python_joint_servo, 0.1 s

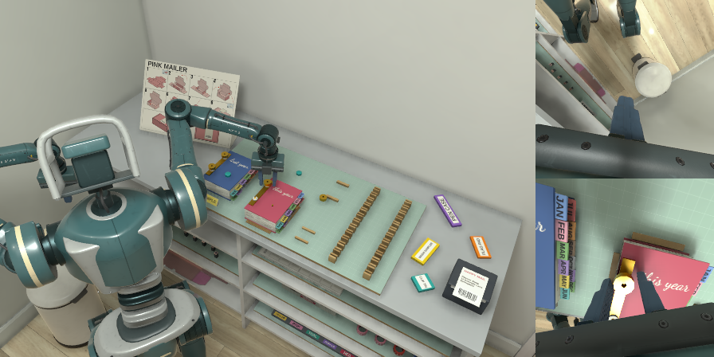R joints 106 11 89 122 -103 -80 82, 158 -541 92, 0 0 -100, -55 -83 0, 36. L joints 131 34 -112 123 -60 75 -121, 331 100 155, 0 0 -100, 34 94 0, 0. Torso joints 266. Base. Camera -882 12 1233, 64 -34 -69, -46 -89 1
right.servo_j([1.852, 0.186, 1.545, 2.124, -1.791, -1.405, 1.431])
right.gripper.move(0.036)
left.servo_j([2.284, 0.585, -1.960, 2.152, -1.048, 1.303, -2.106])
left.gripper.move(0.000)
torso.move(0.266)
base.move(0.000, 0.000, 0.000)

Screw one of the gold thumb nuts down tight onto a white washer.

right.servo_j([1.898, 0.186, 1.560, 2.126, -1.814, -1.364, 0.966])
left.servo_j([2.286, 0.585, -1.960, 2.153, -1.048, 1.304, -2.106])
